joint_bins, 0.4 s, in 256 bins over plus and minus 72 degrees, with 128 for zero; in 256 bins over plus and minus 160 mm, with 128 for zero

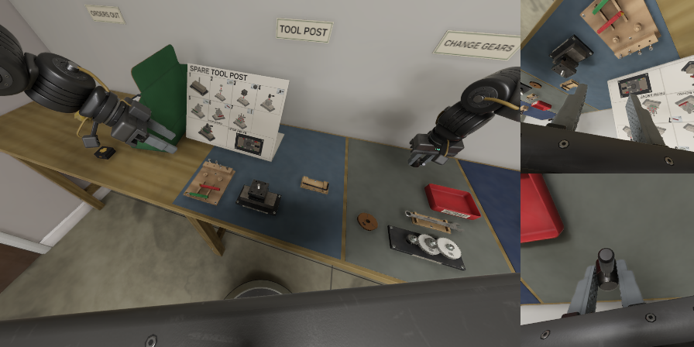R joints 111 67 -119 88 -77 -5 -49, 507 -604 95, 15 -20 -97, 36 92 -14, 25. L joints 111 54 -94 117 -60 20 91, 504 210 245, 17 -55 -82, 96 29 0, 50. Torso joints 731. Base. Head -4 51. Camera 126 -6 559, 62 -5 -78, -8 -100 0

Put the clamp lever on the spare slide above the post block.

136 118 122 152 129 144 112 0 128 128 128 128 128 128 128 117 128 128 128 128 128 128
